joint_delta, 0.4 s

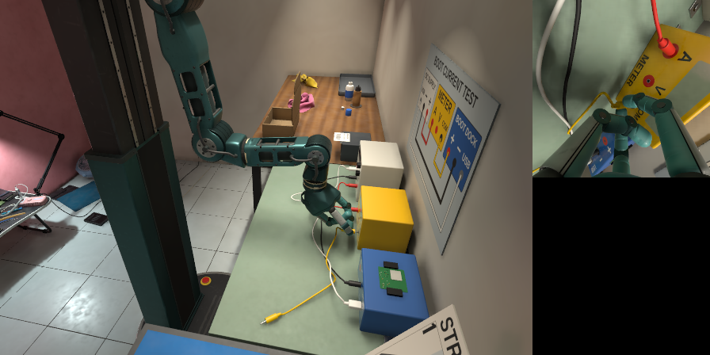R joints 0 2 95 0 -97 1, 484 -3 43, 64 -2 -77, 77 -1 64, 20, tips 0 29 106, 10 6 150, -12 7 150. Torso joints 773. Base. Camera 447 -690 629, -22 81 -54, 97 25 -2

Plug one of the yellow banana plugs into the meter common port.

R499510485500505501485i490494494m507496496
